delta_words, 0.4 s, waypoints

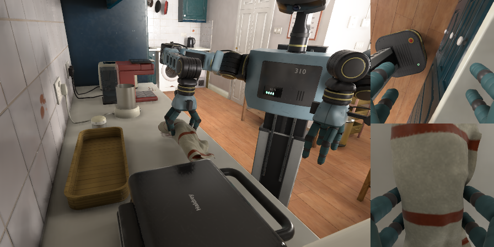R -4 342 728, -9 100 -4, 92 10 38, 62, tips 19 -37 131, 19 41 131, -19 40 131, -19 -36 131. L 373 290 517, 1 100 0, -74 1 -68, 88, tips 19 52 131, 19 -52 131, -19 -52 131, -19 52 131. Base. Camera 442, 1 40 92, 100 -3 0

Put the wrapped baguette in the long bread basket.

R left 16 up 17 near 6 close 14t500509499i500484498m500485498r500517498 L right 0 open 1t500500500i500500500m500500500r500500500
